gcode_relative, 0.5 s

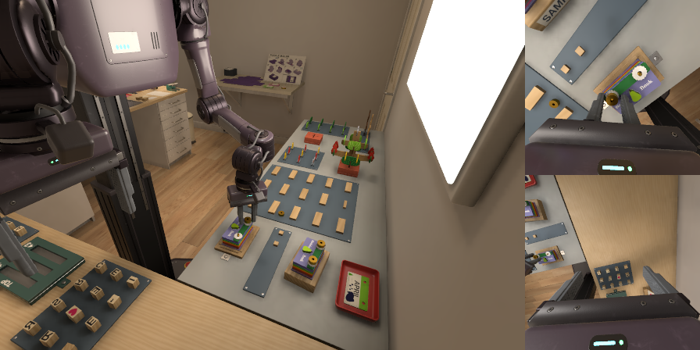R 398 -322 364, 0 0 -100, 0 -100 0, 110. L 370 90 60, 0 0 -100, -66 -75 0, 29. Base. Camera 702 -410 595, -42 74 -53, 86 51 3

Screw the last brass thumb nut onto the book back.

T1 G91 G1 X0.3 Y0.2 Z-0.1
T2 G91 G1 X2.4 Y5.2 Z17.3 A-0.3 B-0.4 C9.2 S29.5
